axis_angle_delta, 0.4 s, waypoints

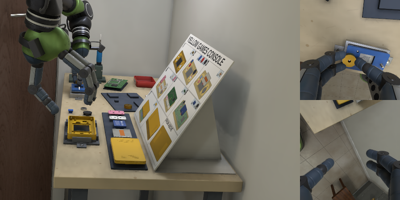R 455 -121 189, 44 10 -89, 90 -3 44, 59, tips 0 -38 145, 12 38 147, -12 38 147. L 212 622 44, -1 1 -100, 47 -88 -1, 14, tips 0 17 145, 12 -16 146, -12 -13 145. Base. Camera 761 -966 443, -17 95 -26, 97 20 9

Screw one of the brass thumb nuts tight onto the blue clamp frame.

right position: 0.0 0.0 0.0; gripper: 5.9; thumb: 0.0 0.0 0.0; index: 0.0 0.1 0.0; middle: 0.0 0.1 0.0
left position: -0.1 0.0 0.1; rotation: -0.01 0.00 -1.00 61.7; gripper: 0.0; thumb: 0.0 -1.8 -0.7; index: 0.0 1.5 -0.6; middle: 0.0 0.9 -0.4
base: 0.0 0.0 0.0
